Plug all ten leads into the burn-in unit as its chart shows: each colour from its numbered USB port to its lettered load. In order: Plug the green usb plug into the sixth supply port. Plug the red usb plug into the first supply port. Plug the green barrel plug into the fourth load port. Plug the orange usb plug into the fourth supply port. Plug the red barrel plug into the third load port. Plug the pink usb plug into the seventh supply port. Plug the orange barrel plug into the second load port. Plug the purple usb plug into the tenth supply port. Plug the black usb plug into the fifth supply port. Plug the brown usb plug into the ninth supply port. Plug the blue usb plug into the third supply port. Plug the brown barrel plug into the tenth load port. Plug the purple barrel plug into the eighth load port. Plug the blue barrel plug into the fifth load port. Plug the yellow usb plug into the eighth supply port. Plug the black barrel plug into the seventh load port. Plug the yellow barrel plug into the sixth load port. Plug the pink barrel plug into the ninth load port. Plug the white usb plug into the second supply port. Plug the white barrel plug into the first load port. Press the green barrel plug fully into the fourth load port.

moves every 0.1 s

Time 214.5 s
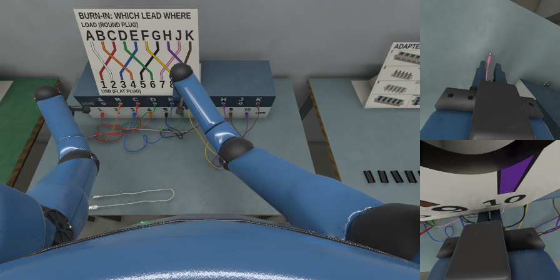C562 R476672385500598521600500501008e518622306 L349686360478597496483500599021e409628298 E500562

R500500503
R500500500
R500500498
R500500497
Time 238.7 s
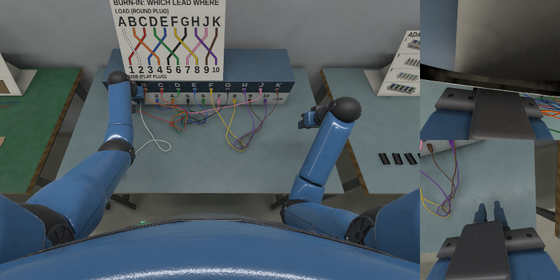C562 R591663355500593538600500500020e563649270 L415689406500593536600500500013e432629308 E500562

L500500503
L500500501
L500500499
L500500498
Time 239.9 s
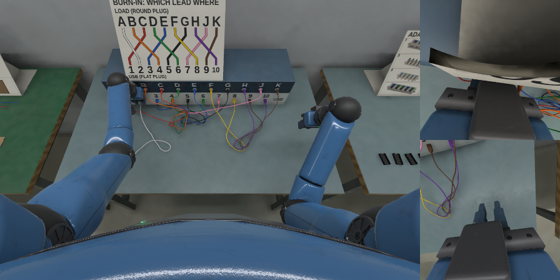C562 R591663355500593538600500500020e563649269 L415689405501593537600500500026e432630305 E500562

L490490494
L482485488500497499500
L475480482499490497500
L474480477497483496500
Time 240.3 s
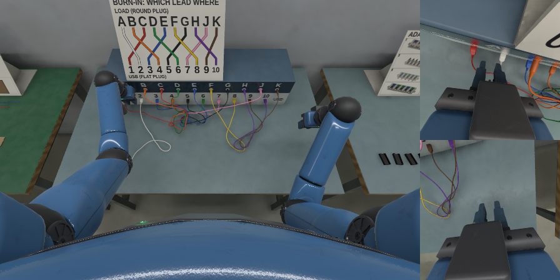C562 R591663355500593538600500500020e563649269 L406682398499593536599497510021e430633301 E500562

L477483475496477494500
L481486475495474493500
L482489474495472493500
L484491472496472494500
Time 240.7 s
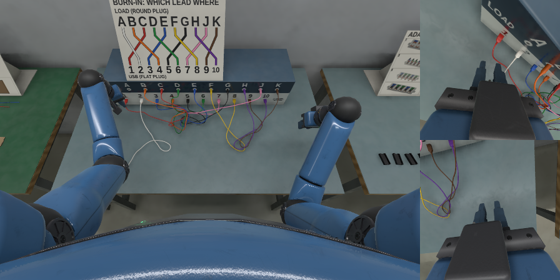C562 R591663355500593538600500500020e563649269 L398676387496596529587489548021e428635297 E500562

L485493470496472494500
L487494469496471495500
L488495468496471496500
L491497468497472496500
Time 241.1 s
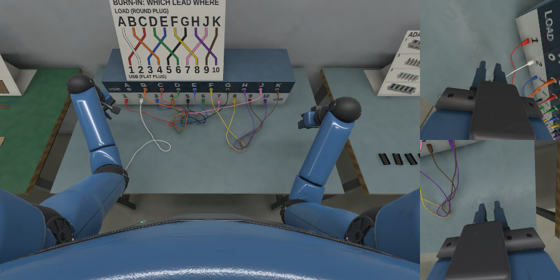C562 R591663355500593538600500500020e563649269 L392673373492597522557487581021e427639291 E500562

L492498468497472496500
L493499468497471497500
L494500467498471498500
L496502466498471498500
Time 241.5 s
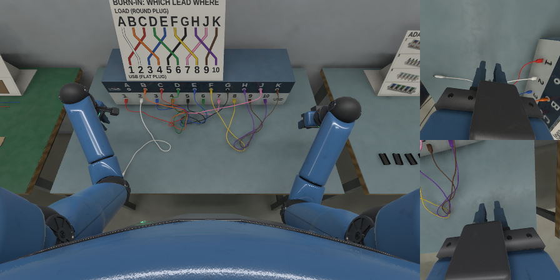C562 R591663355500593538600500500020e563649269 L389673358489598514516488598021e429643284 E500562

L498503466498471498500
L500504467499472499500
L502505467500472500500
L504507467500471501500
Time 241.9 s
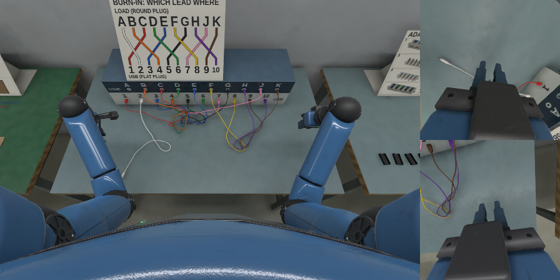C562 R591663355500593538600500500020e563649269 L390675344485599508473488595021e432647274 E500562

L507509468500471501500
L511510470500471501500
L515512472500471502500
L519513476500475502500
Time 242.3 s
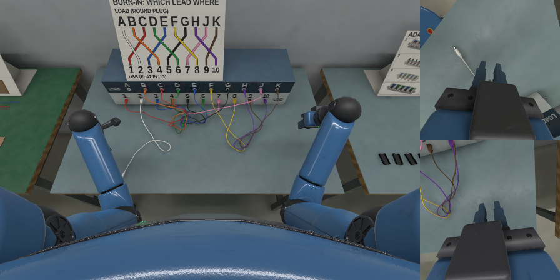C562 R591663355500593538600500500020e563649269 L395680331481598501435487575021e438650264 E500562

L523514482500481501500
L523514488500488500500
L520512493499495500500
L514507497498499499500
